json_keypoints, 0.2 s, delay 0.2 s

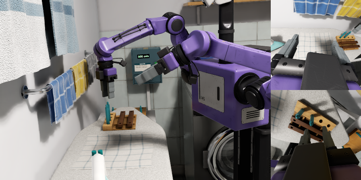R 528 -202 277, 0 0 -100, 35 -94 0, 36. L 500 191 420, 72 -51 -47, -57 -82 0, 94. Base. Camera 852 1120 612, -32 -92 -23, -94 34 -7
{"right": {"points": [527.4, -202.7, 396.6, 517.9, -176.1, 276.6, 537.3, -228.7, 276.5]}, "left": {"points": [413.2, 251.7, 475.6, 467.3, 144.0, 419.7, 532.8, 237.3, 419.6]}, "base": [0.0, 0.0, 0.000]}

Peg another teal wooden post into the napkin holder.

{"right": {"points": [538.6, -186.2, 350.7, 529.4, -160.0, 230.6, 550.1, -212.0, 230.7]}, "left": {"points": [413.1, 251.4, 475.8, 467.2, 143.7, 419.9, 532.8, 236.9, 419.8]}}
